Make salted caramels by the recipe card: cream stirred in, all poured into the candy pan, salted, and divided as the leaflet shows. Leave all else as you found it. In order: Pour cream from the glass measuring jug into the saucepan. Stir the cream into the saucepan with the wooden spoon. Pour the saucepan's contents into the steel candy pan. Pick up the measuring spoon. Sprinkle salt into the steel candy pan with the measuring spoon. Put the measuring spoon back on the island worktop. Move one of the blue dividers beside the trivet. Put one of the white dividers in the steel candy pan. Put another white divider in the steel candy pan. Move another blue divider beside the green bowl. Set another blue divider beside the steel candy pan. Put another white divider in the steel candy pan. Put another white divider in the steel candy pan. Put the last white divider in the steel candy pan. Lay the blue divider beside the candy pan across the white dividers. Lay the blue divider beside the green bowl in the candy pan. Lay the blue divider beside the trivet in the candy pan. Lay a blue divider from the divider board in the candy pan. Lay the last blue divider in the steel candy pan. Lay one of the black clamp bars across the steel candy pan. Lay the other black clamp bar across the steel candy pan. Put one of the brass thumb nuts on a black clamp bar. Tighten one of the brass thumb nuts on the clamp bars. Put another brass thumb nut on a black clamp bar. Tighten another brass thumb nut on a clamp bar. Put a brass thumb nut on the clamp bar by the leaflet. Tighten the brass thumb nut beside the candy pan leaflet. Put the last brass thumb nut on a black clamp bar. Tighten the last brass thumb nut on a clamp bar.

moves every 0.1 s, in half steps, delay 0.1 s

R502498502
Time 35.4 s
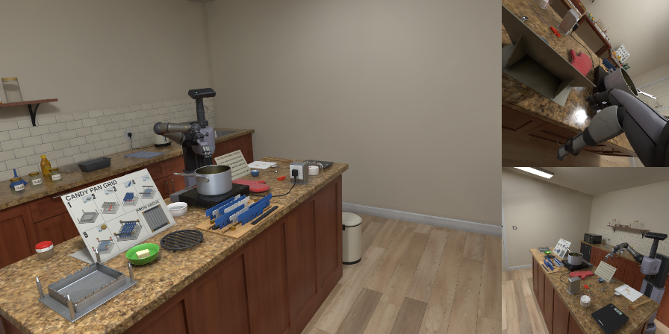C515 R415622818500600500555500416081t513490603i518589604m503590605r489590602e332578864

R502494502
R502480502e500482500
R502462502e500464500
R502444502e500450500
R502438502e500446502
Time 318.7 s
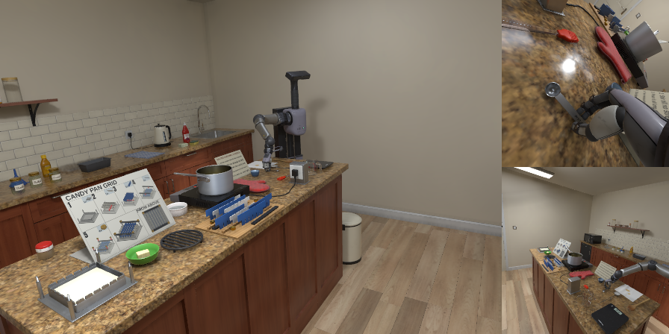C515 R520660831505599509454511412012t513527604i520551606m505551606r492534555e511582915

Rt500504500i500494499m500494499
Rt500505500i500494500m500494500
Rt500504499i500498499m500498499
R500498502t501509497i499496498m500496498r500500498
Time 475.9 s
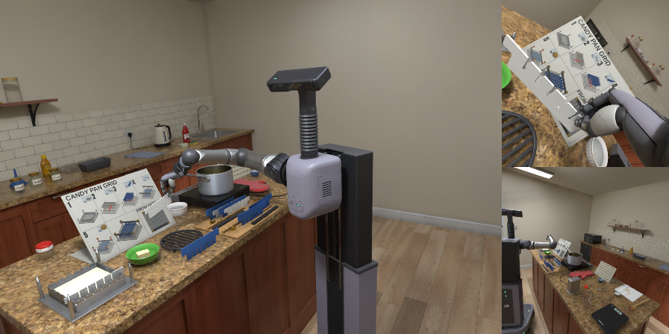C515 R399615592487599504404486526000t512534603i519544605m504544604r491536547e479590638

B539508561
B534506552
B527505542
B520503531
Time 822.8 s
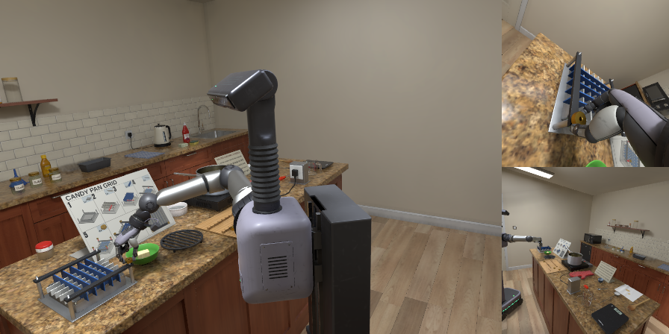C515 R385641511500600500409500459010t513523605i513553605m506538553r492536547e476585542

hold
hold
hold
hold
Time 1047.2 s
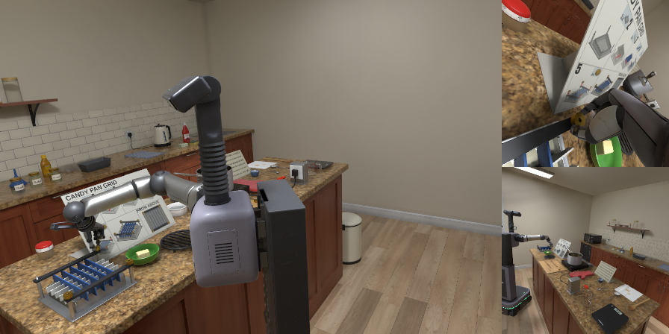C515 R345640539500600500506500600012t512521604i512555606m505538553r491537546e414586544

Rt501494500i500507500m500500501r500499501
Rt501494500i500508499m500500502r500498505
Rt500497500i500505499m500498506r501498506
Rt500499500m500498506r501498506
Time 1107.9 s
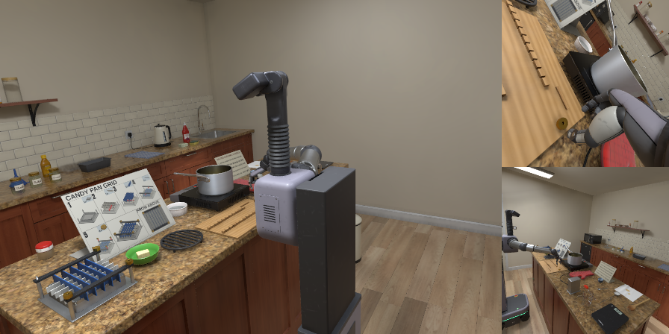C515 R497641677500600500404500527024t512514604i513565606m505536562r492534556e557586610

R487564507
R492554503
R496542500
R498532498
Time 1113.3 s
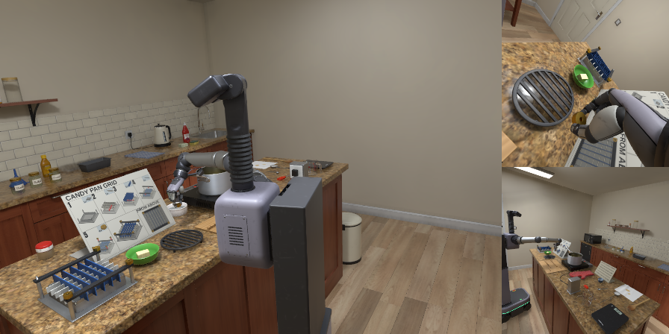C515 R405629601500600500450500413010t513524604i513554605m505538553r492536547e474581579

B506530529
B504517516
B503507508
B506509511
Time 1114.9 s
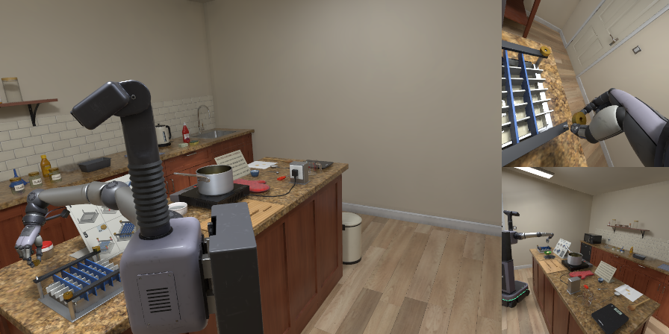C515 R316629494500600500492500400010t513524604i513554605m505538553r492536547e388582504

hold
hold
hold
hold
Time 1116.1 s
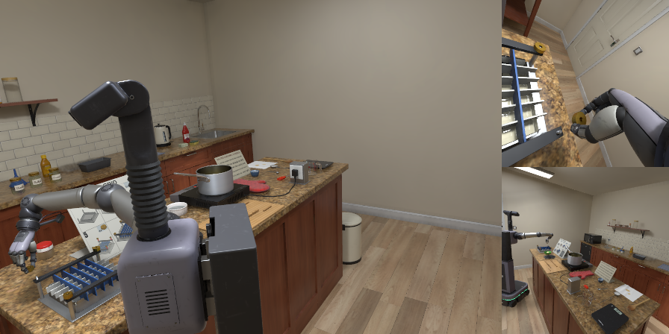C515 R315633492500600500493500400010t513524604i513554605m505538553r492536547e386583502

hold
hold
hold
hold
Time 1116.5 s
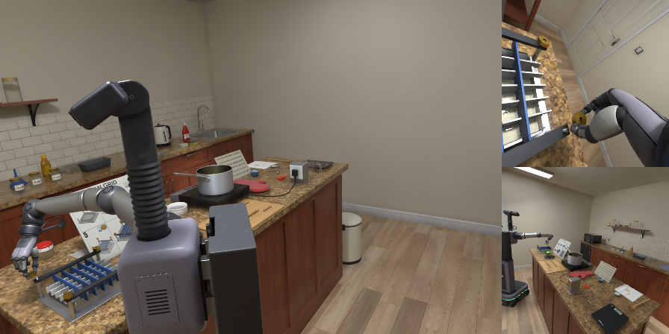C515 R315636492499600500493499400010t513524604i513554605m505538553r492536547e386584502

hold
hold
R503500508500502502500
R504502521
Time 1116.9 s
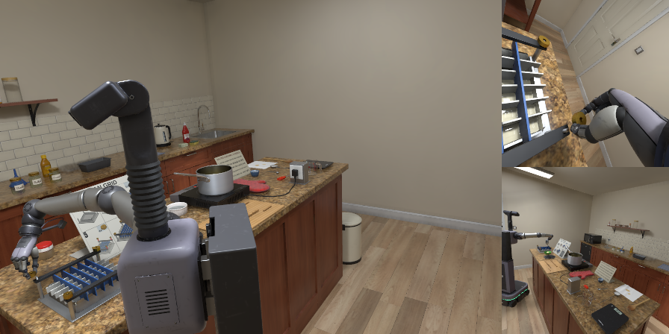C515 R315636492499600500493499400010t513524604i513554605m505538553r492536547e386584502

R504504523498504502500
R502502516
R503500508500502500500
R502498502
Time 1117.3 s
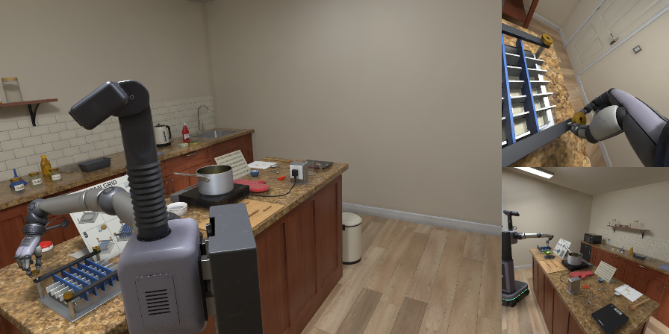C515 R315637495498600498491498400010t513524604i513554605m505538553r492536547e386585503

hold
hold
hold
hold
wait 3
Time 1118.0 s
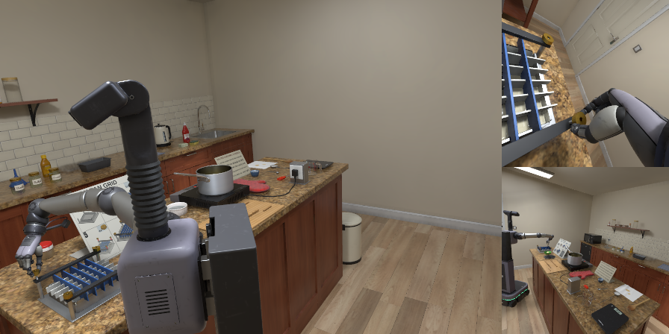C515 R315637496499600499491499400010t513524604i513554605m505538553r492536547e386585503

hold
R502498498
R504500498
R504504498
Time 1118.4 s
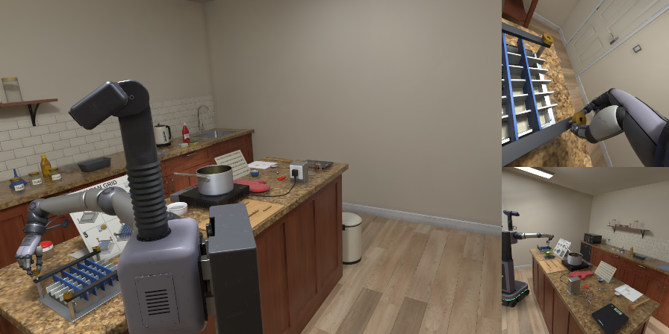C515 R315637496499600499491499400010t513524604i513554605m505538553r492536547e386585503

R504506498
R502506498
R502504498
R500504498
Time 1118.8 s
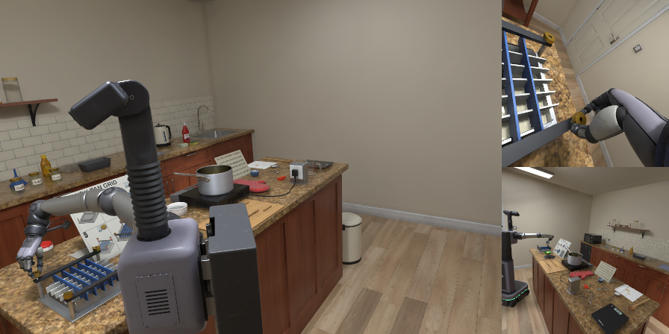C515 R316639496499600499491499400010t513524604i513554605m505538553r492536547e387585503

R502506498
R502506496
R502506496
R502504498
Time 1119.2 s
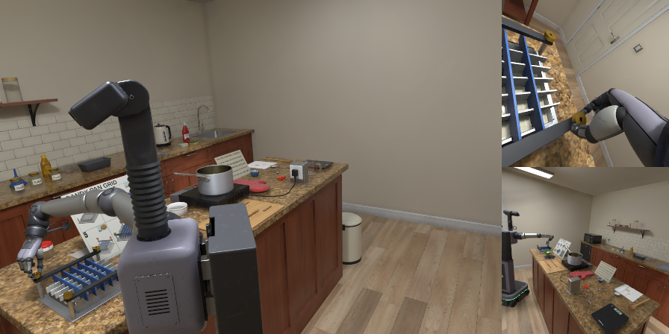C515 R316640496499600499491499400010t513524604i513554605m505538553r492536547e386586503

hold
hold
hold
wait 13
R500500498500532500500
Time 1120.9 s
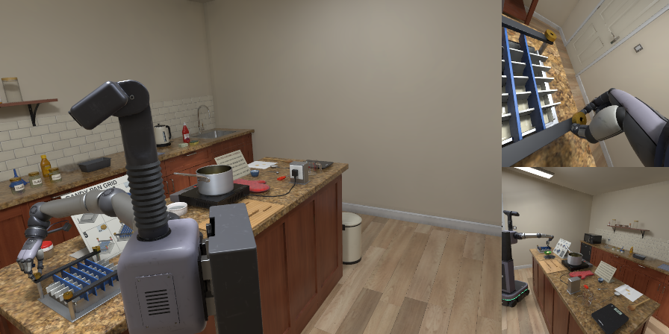C515 R316640496499600499491499400010t513523604i513554605m505538553r492536547e386586503

R500500498500566500500t502516495i503484494
R502500498500588500500t502517495
R502500498498592500500i503483494
R500500498498592502500
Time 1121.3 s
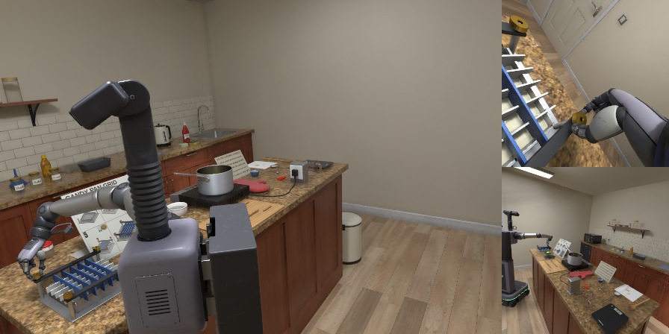C515 R316641496499600500454500411009t512524604i513554605m505538553r492536547e395584509

R500500496500592502500e567508535
R500500496500592502500
R500500496498592502500
R498500498498594502500
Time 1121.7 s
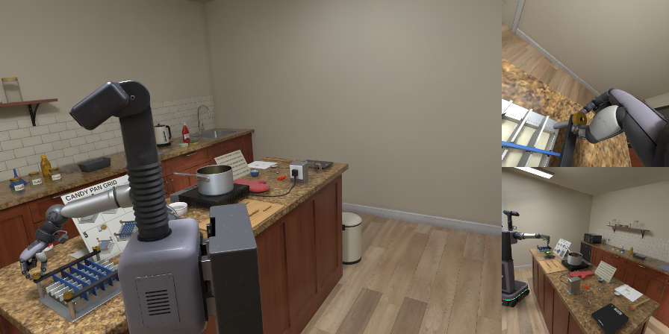C515 R316641496499600501413500451009t511524604i514554605m505538553r492536547e407585516

R498500498500594502500
R498500498500594500500t504517495
R498500498500592500500
R498500500500594500500e467480484
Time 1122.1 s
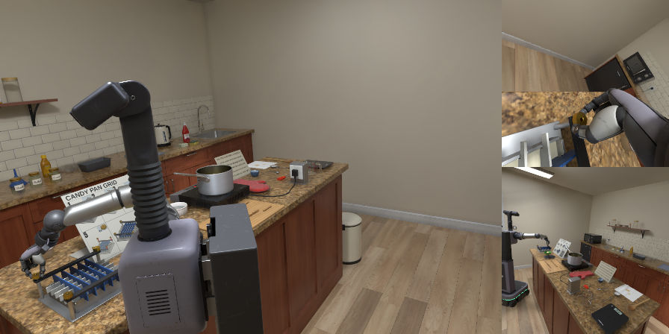C515 R315641496499600501400499506009t511524604i514553605m505538553r492536547e410584517

R498500500502594500500
R498500500502594500500t505517495
R498500500502594500500
R500500500500594500500
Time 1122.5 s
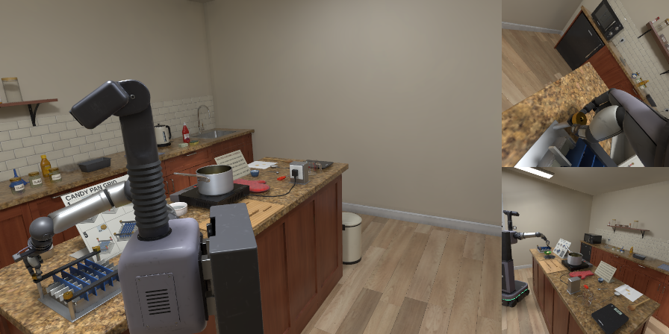C515 R315641496499600501420499560009t512524604i514553605m505538553r492536547e403579514

R500500500500594500500
R500500500502594498500
R498500500502594498500e432494440
R498500500502594498500
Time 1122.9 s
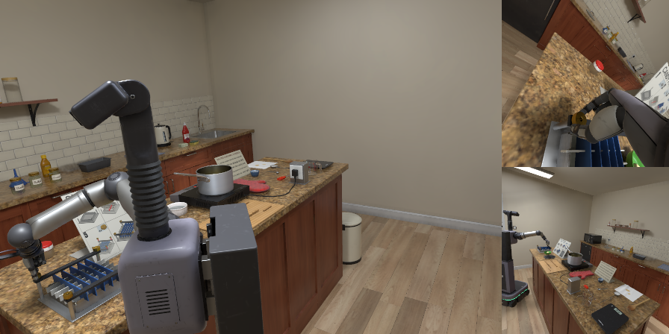C515 R315641497500600501465499594010t512523604i514553605m505538553r492536547e392574505

R500500498500588500500
R500500498500562500500t505518494i502485494
hold
R500500498500510498500
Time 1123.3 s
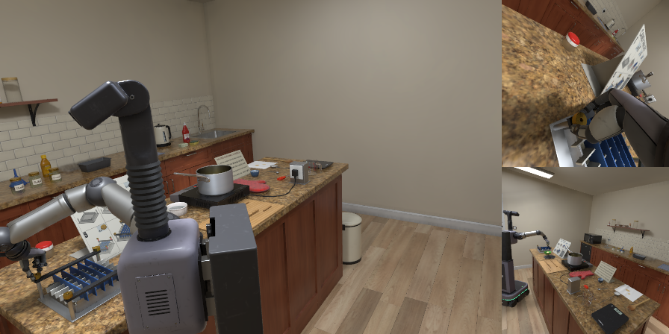C515 R315641497500600501512499599010t512523604i513553605m505538553r492536547e382575496

hold
hold
hold
Rt503512497i501490497
Rt501503499i500497499
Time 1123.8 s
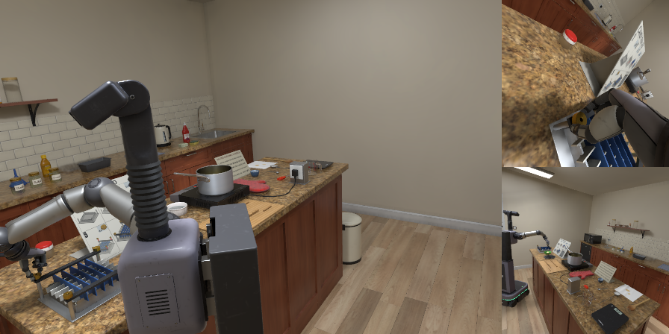C515 R315641497500600501514499599009t513523604i513553605m505538553r492536547e381575495

Rt500499500i500501500
Rt500498500i500502500
Rt501497500i501503500
Rt501495500i501505500m500500501r500500501
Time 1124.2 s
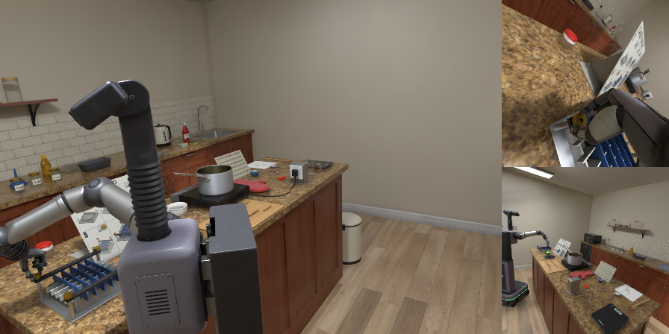C515 R315641497501600501514499599013t512521604i513555605m505538553r492536547e381575495

Rt501494500i500506500m500499505r500499504
Rt500496500i499505500m500498506r500498505
Ri499503500m500499506r500498505
Rm500500505r500499504
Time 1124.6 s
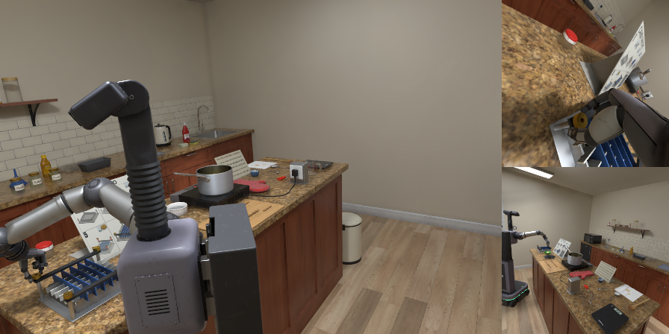C515 R315641497501600501514499599020t513516604i513561605m505536557r492534551e381575494

R500498498500488500500i500501500
R500498498500452500500r500500502
R500496498500418500500e553496554
R502496498500396500500
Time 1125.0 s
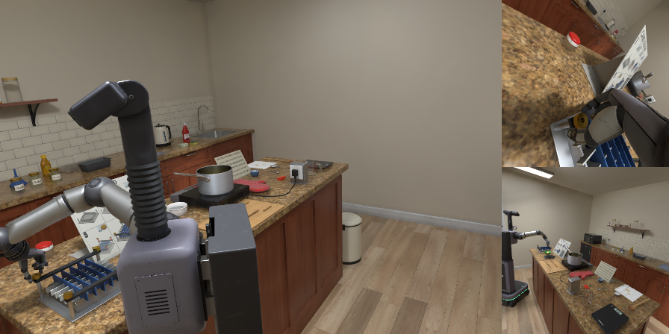C515 R315641497501600501504499600022t513515604i513563605m505536562r492533555e382574496

R502494498500388500500
R502494496502386500500
R503496494502386500500
R503496494500388500500e577542554
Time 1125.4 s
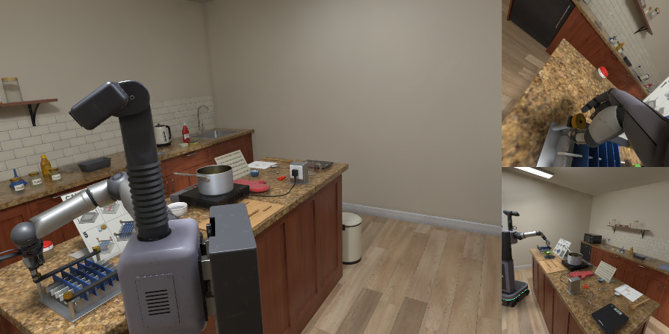C515 R315640497501600502441499581022t513515604i513563605m505536562r492533555e395575508

R500496496500388500500
R500496500500390500500
R500496500500392500500
R502498498500396500500
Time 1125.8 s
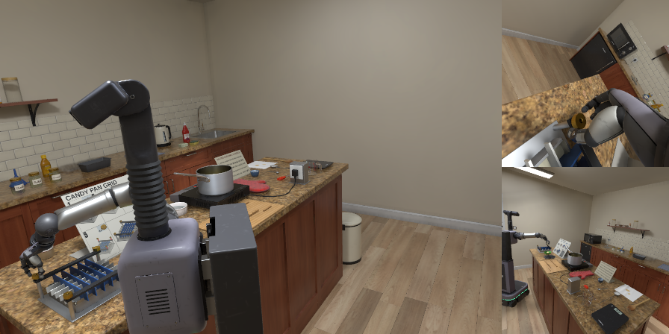C515 R315640496500600502403500523022t513515604i513563605m505536562r492533555e407582516

R500498498500400502500
R500498500500400500500
R500498500500398500500
R502496498500394500500
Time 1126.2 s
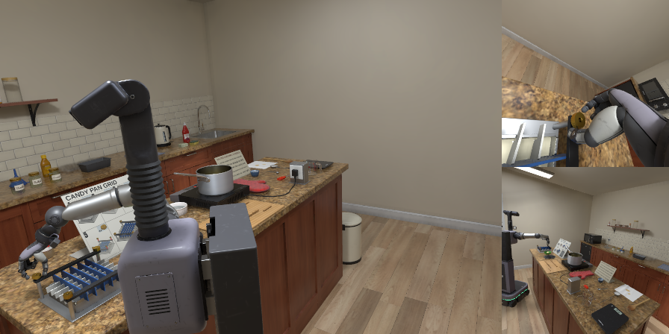C515 R315640496500600501408501461022t513515604i513563605m505536562r492533555e408584517

R502496496498390500500
R503496494498386500500
R501498494498386500500
R501498494498410502500
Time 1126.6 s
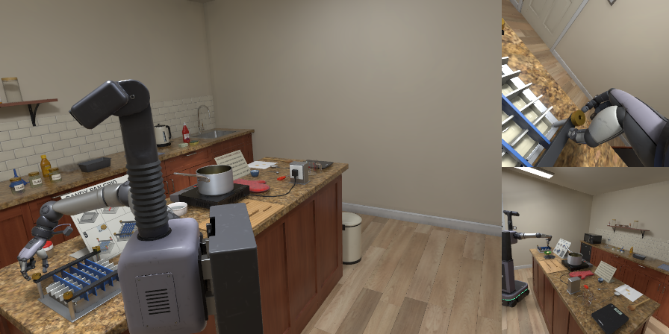C515 R315640497500600501452501412022t513515604i513563605m505536562r492533555e396583510

R501498494498448502500
hold
hold
hold
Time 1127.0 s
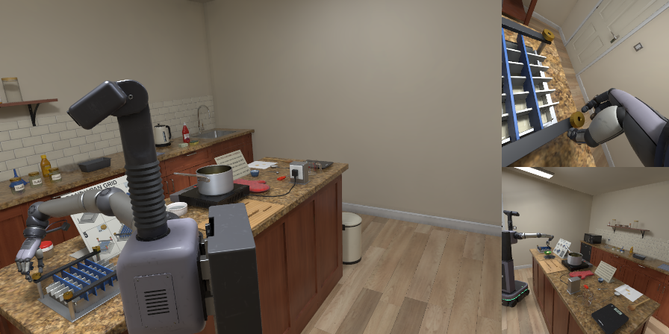C515 R315640496499600499490499400022t513515604i513563605m505536562r492533555e385585502

hold
Rt500503500i500498500
Rt500505500i500496500
hold
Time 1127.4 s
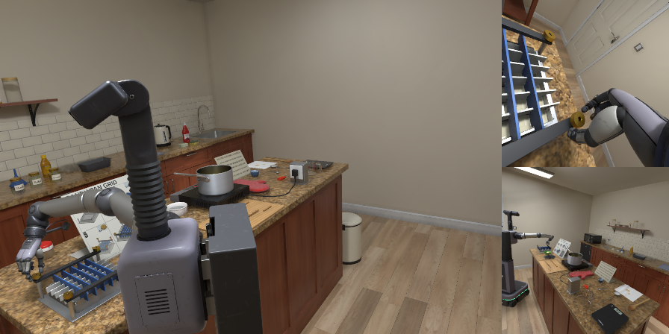C515 R315640496500600499490499400021t513515604i513562605m505536562r492533555e385585502

Rt500504500i500496500
Rt500504500i500496500
Ri500496500
Rt500504500i500496500
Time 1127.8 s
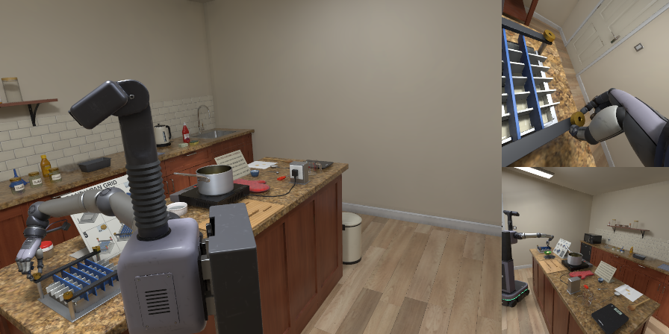C515 R315640496500600499490499400014t513521604i513558605m505536562r492533555e385585502

Rt500499500i500496500
Ri500498500
Rt500506499i500495499
Rt501514496i502488496m500500498r500500498
Rt501519494i502483494m500500497
Rr500500497
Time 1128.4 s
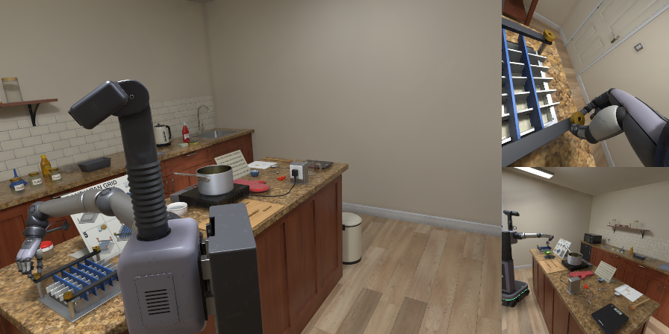C515 R315640496500600500490499400010t513523604i513554605m505536562r492533555e385585502

Ri503483494m500500497
R502498498502504500500t502517495r500500498
R502498498502530500500m500500497r500500498e531498529
R502498500500560500500
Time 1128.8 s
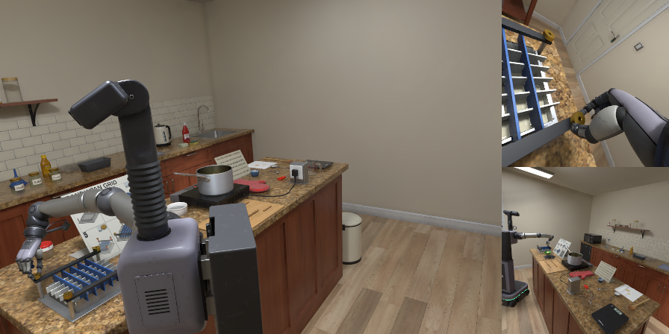C515 R315640496500600500488500401009t513524604i514554605m505536558r492533552e385585502

R502498500500582500500m500500497r500500498
R502498500500590500500
R502498500500592500500m500500498r500501498
R502498498498594502500
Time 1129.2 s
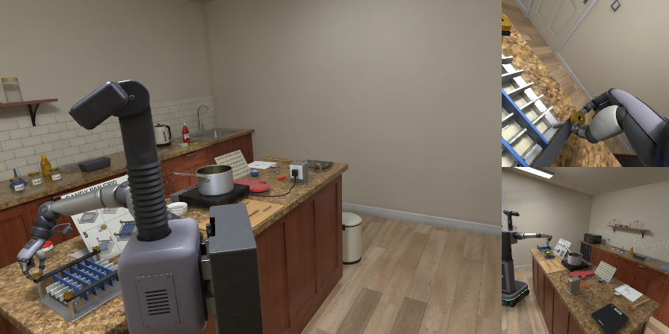C515 R315640496501600501443501418008t512524604i514554605m505536554r492534549e397583511

R502498498498594502500e561510531
R502498498500592502500m500501499r500501499
R502498498500592502500
R500498498500592502500
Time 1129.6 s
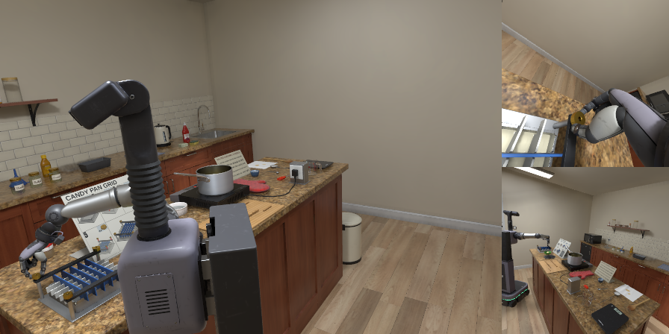C515 R315640497501600500407501463009t512524604i514554605m505537553r492535548e408584516

R500498498500594502500t504517495r499501499
R500498500500594500500
R500498500500594500500
R500498498500594500500
